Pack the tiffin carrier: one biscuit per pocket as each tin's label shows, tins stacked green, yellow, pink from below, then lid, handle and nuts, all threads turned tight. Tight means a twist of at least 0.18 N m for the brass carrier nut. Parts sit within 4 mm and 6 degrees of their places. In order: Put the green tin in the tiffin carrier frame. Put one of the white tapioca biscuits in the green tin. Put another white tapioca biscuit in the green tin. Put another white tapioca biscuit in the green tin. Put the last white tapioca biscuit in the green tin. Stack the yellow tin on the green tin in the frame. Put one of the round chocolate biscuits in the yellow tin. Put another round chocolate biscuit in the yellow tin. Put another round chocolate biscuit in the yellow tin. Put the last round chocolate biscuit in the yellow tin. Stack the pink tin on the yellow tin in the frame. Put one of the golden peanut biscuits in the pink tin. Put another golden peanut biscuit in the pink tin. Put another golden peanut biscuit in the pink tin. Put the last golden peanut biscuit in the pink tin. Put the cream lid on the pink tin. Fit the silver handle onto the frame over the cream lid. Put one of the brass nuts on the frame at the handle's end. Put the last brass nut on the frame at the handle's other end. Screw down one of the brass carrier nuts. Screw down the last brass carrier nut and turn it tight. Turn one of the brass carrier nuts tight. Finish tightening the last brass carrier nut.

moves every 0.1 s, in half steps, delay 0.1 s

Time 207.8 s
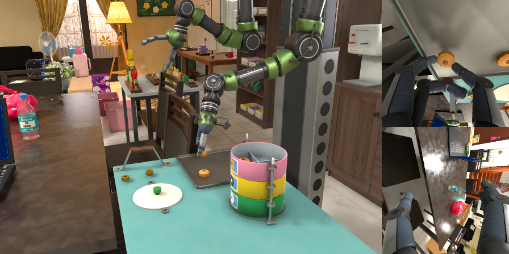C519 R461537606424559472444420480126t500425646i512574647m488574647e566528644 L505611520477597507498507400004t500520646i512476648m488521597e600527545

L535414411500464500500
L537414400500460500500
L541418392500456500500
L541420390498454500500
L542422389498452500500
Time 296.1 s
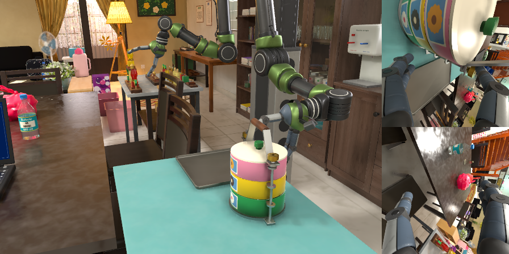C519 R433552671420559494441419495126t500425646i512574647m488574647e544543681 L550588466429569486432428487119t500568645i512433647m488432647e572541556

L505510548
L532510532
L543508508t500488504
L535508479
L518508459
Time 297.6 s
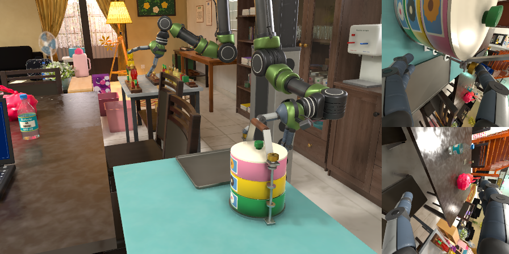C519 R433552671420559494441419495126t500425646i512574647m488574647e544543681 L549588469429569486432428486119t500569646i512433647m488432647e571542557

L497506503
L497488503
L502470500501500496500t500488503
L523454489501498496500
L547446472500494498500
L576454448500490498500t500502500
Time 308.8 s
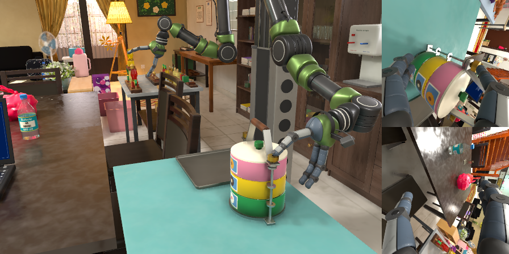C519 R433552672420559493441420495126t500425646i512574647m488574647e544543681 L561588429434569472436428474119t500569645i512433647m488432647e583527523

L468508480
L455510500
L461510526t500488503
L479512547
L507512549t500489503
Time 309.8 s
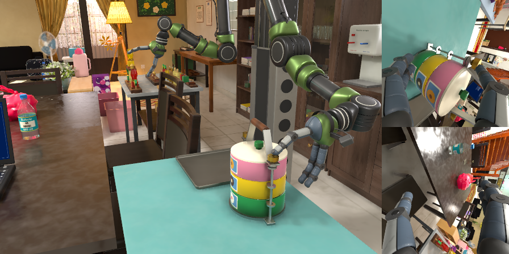C519 R433552672420559493441420495126t500425646i512574647m488574647e544543681 L561588430434569471436428474119t500569646i512433647m488432647e583527524

L467508474
L453508498
L459510528
L477510548
L507510549t500490503
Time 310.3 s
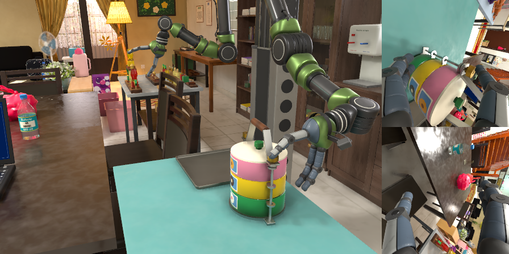C519 R433552671420559494441419495126t500425646i512574647m488574647e544543681 L556588429434569471436428473119t500568646i512433647m488432647e580528525

L533510536
L543510508
L539510480
L517508461
L491508457
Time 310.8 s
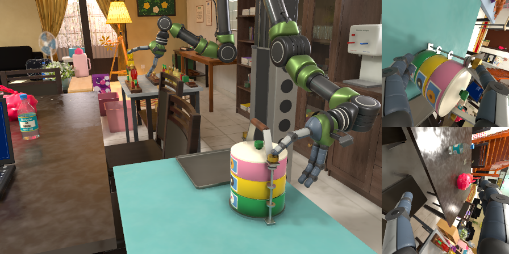C519 R433552672420559494441419495126t500425646i512574647m488574647e544543681 L561588430434569471436428474120t500570645i512433647m488432647e583527524

L467508474t500487503
L453508498
L461510528
L479510547
L508510547t500489503
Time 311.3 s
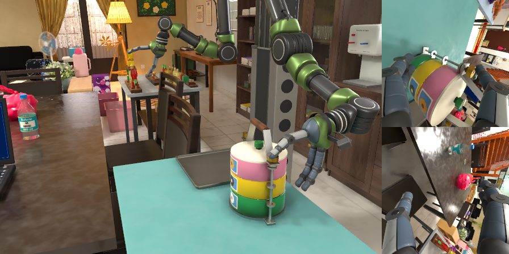C519 R433552671420559494441419495126t500425646i512574647m488574647e544543681 L556588429434569471436428473119t500569646i512433647m488432647e580528525

L531510536t500489503
L541510507t500489503
L539510480
L517508461
L491508457
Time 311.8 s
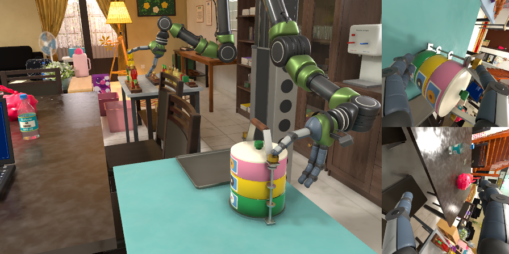C519 R433552672420559493441420495126t500425646i512574647m488574647e544543681 L561588430434569471436428474120t500570645i512433647m488432647e583527524

L467508474
L453508498
L461510528
L479510548
L509510551
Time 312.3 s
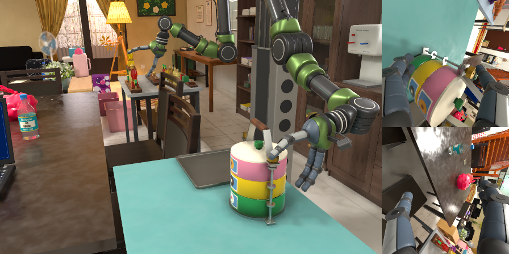C519 R433552671420559494441419495126t500425646i512574647m488574647e544543681 L556588428434569471436428473120t500570645i512433647m488432647e580528525

L532510538
L543510508
L539510480
L517508461
L491508457
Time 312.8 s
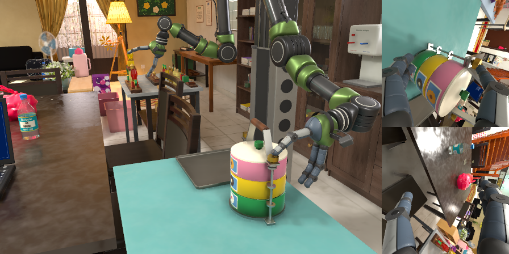C519 R433552672420559493441419495126t500425646i512574647m488574647e544543681 L561589430434569471436428474120t500570645i512433647m488432647e583527524

L467508474t500487504
L453508498
L461510528t500488503
L479510548
L507510551
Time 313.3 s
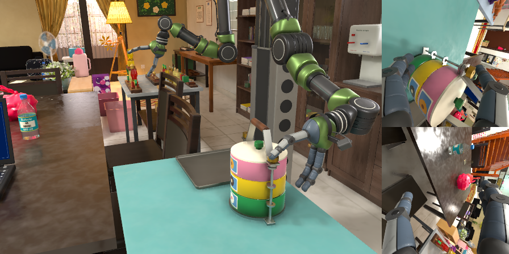C519 R433552671420559494441419495126t500425646i512574647m488574647e544543681 L556588428434569471436428473120t500569646i512433647m488432647e580528525

L533510536t500488503
L541510507
L539510480
L517508461t500487503
L493508457
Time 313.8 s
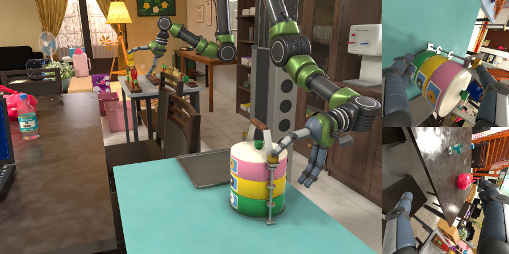C519 R433552672420559493441419495126t500425646i512574647m488574647e544543681 L561589430434569471436428474120t500570645i512433647m488432647e583527524

L476508478
L470510505
L475510519
hold
Lt500489503
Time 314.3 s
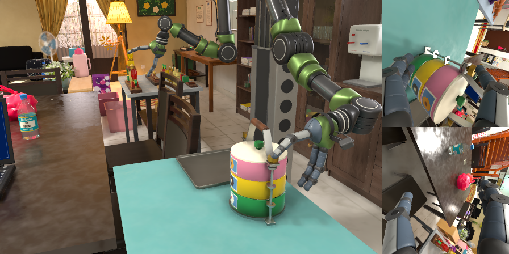C519 R433552671420559494441419495126t500425646i512574647m488574647e544543681 L558588428434569471436428473118t500568646i512433647m488432647e581527524

hold
Lt500490503
hold
L494510507
L488510518
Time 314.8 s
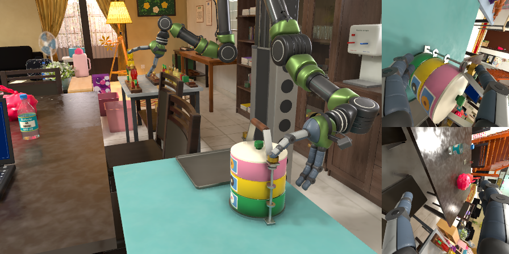C519 R433552671420559494441419495126t500425646i512574647m488574647e544543681 L558588428434569471437428473119t500569646i512433647m488432647e581528524

L485510531
L500510535
L522510528t500490503
L538508505
L538508478t500489503
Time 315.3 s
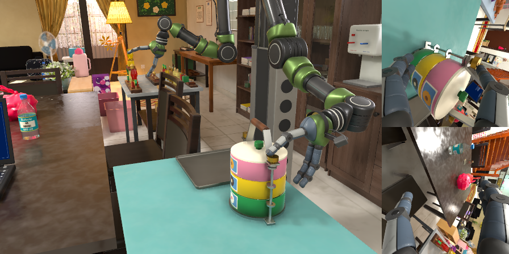C519 R432552672420559494441420495126t500425646i512574647m488574647e544543681 L558589432434569471436428473121t500570645i512433647m488432647e581530528

L517506461t500488503
L491508457
L467508474t500488503
L453508498
L461510528
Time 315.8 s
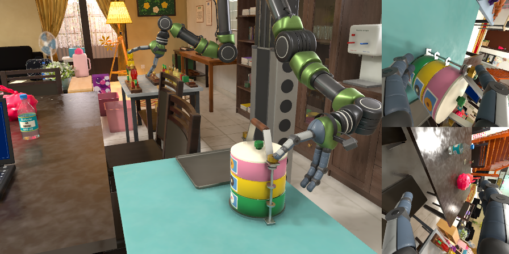C519 R433552671420559494441419495126t500425646i512574647m488574647e544543681 L558588426434569471436428473118t500568646i512433647m488432647e582525521

L477510548
L503508542
L521508523
L525508506
hold
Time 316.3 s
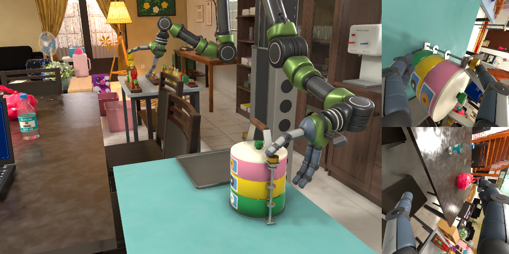C519 R432552672420559494441420495126t500425646i512574647m488574647e544543681 L557589431434569471436428473120t500569645i512433647m488432647e580529527

hold
L506508501
Lt500488503
hold
L503506503t500493502i500503500m500503500
L502494502503500495500t500498501i500511500m500511500
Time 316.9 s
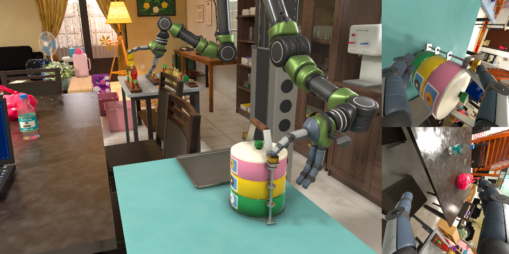C519 R432552672420559494441420495126t500425646i512574647m488574647e544543681 L558589431434569472436428473120t500570645i512433647m488433647e581529526

L502480502504500493500t500499501i500511500m500511500
L498466500507504485500t500498501i500511500m500510500
L493458496510508476500t500499500i500511499m500510499
L483454494512514466500i500511500m500511500
L477456491513516460500i500511500m500511500
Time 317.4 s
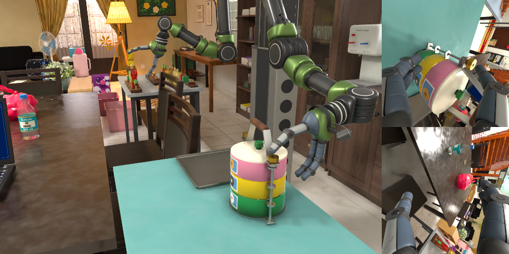C519 R433552671420559494441419495126t500425646i512574647m488574647e544543681 L558585430439576476429435472103t500570646i512450647m488448647e580530528

L472458487514518456500i500512500m500512500
L472462487514518456500i500512500m500512500
L470466487515518454500i500512500m500512500
L470466487513516454500i500512500m500512500
L470466487511516453500t500499500i500507500m500508500
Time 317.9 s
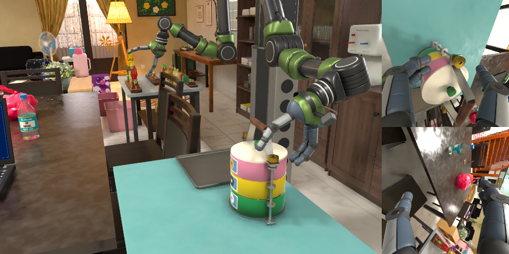C519 R433552671420559494441420495126t500425646i512574647m488574647e544543681 L553578428464593491410463477085t500570645i512468647m488468647e574527522

L470464487509516453500t500488503i500505499m500505499
L468466487506518454500t500496500i500503500m500503500
L466472486506516456500t500491500i500504500m500504500
L472486489504514464500t500492498
L481498494504510472500t500490499
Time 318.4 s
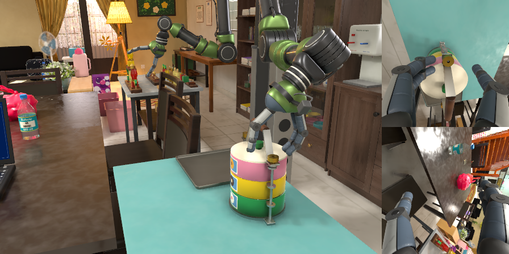C519 R432552671420559494441420495126t500425646i512574647m488574647e544543681 L547573425493600499401492486067t500559646i512475647m488474647e566522514

L490504498t500489500
Lt500488500
Lt500488500
Lt500488500
L502498502t500488500
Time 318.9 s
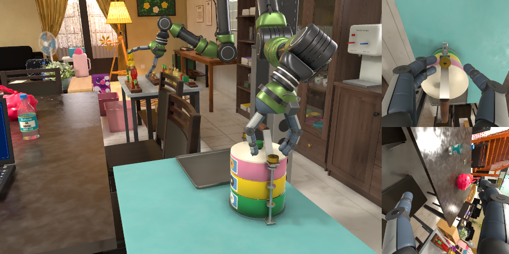C519 R433552671420559494441420495126t500425646i512574647m488574647e544543681 L546573424500600500401500489048t500541645i512476647m488475647e564521513

Lt500488500
Lt500488500
Lt500489497i500509497m500510497
L502498502t500479492i500518494m500518494
L502506502t500499501i500498501m500498501
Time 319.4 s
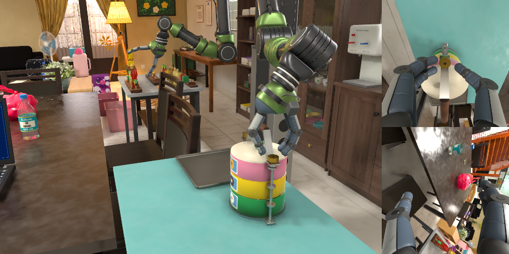C519 R432552671420559494441420495126t500425646i512574647m488574647e544543681 L546573424500600500401500489019t500521643i512484644m488484644e564521513

L502516502t500505503
L502524502
L502526502
L502520502i500498500
hold
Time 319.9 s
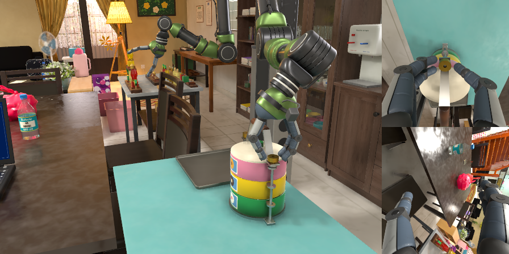C519 R433552671420559494441420495126t500425646i512574647m488574647e544543681 L546577424500600500401500489032t500525645i512476647m488476647e564521513

hold
hold
hold
Lt500495500i500505500m500506500
hold
Lt500495500i500505500m500506500
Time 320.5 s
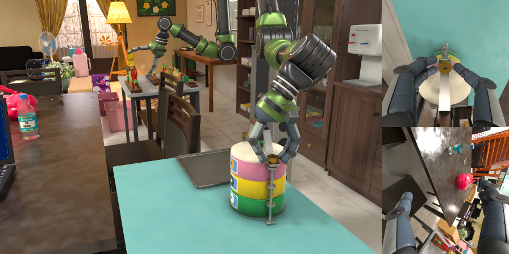C519 R433552671420559494441420495126t500425646i512574647m488574647e544543681 L546578424500600500401500489026t500522645i512479647m488479647e564521513

Lt500495500i500505500m500506500
Lt500495500i500505500m500506500
Lt500501500i500505500m500506500
Lt500501500i500505500m500501499
Lt500494498i500503499m500506498
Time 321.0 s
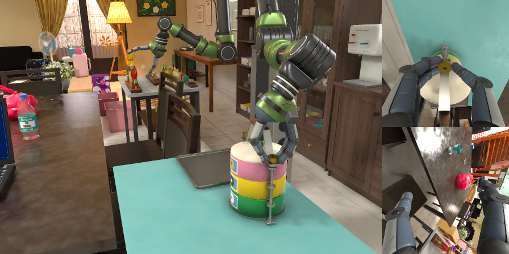C519 R433552671420559494441420495126t500425646i512574647m488574647e544543681 L546578424500600500401500489019t500521646i512485647m488484648e564521513

Lt500480492i500511495m500515494
Lt500473487i500517492m500520491
Lt500475488m500520491
L502496502t500477489
L502496502498516500500i500515494
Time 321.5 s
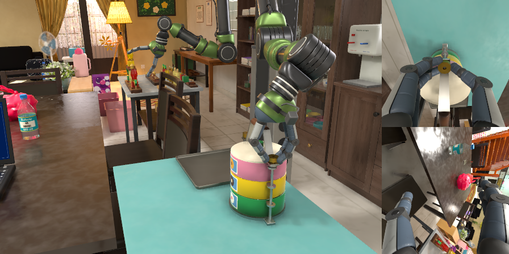C519 R432552671420559494441420495126t500425646i512574647m488574647e544543681 L546578424500600500401500489014t500517645i512487646m488485647e564521513

L502496502498550500500
L502496502500568500500
L502496502500556500500t500476489i500516493m500521491
Lt500473486i500519491m500523489
L502496502500514502500t500471484i500521490m500526488
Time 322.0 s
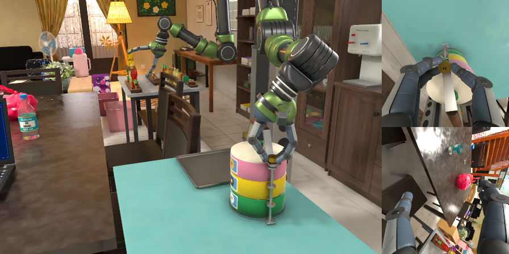C519 R432552671420559494441420495126t500425646i512574647m488574647e544543681 L546578425500600500402500518013t500517644i512487646m488485647e564516508

Lt500469483i500522489m500527487
hold
Lt500473486i500520491m500525489
L504496501500516500500t500470484i500522490m500527487
L504496501500546500500t500471485i500520491m500526488
L503496503500562500500t500476489i500516493m500521491
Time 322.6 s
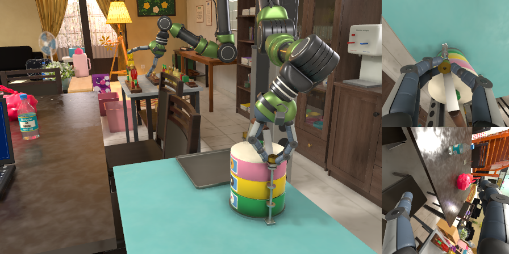C519 R432552671420559494441420495126t500425646i512574647m488574647e544543681 L546578425500600500403500524013t500517644i512487645m488486647e564514506

L503496503500552500500t500474487i500518492m500523489
Lt500471484i500520490m500525487
Lt500469483i500521490m500527487
hold
Lm500526487
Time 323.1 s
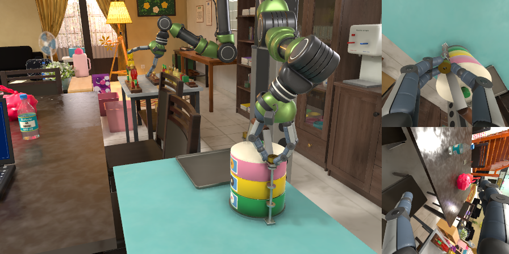C519 R432552671420559494441420495126t500425646i512574647m488574647e544543681 L546578425500600500412500548013t500517644i512488645m488486646e563510502

hold
Lt500482492i500512495m500515494
Lt500498500i500501500m500502500
L504494501500484500500t500501500i500499500m500499500
L502496500500452500500t500502500i500498500m500498500
L502498502500422500500t500502499i500496499m500497499
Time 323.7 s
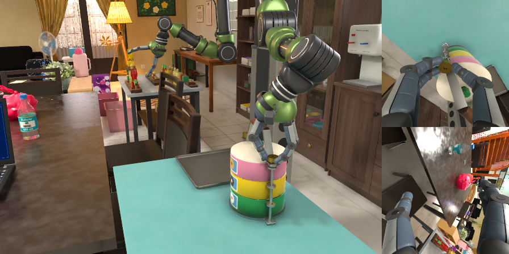C519 R433552671420559494441420495126t500425646i512574647m488574647e544543681 L546578424500600500409500542018t500521645i512486646m488484647e564511503

L502498502498400500500t500504499i500492500m500492499
L501496504498406502500t500505500i500492501m500493500
L499496504500432502500
Lt500501501
hold
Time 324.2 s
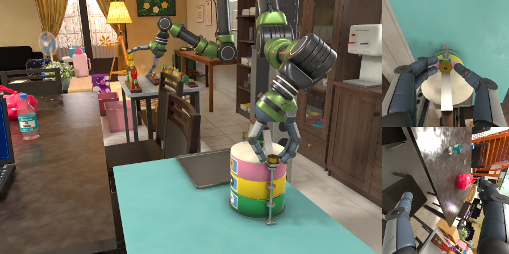C519 R433552671420559494441420495126t500425646i512574647m488574647e544543681 L546578424500600500400500491031t500526645i512478646m488477647e564520512

Li500499500
Lt500499500
hold
Lt500495500i500505500m500505500
Lt500495500
Lt500495500m500505500
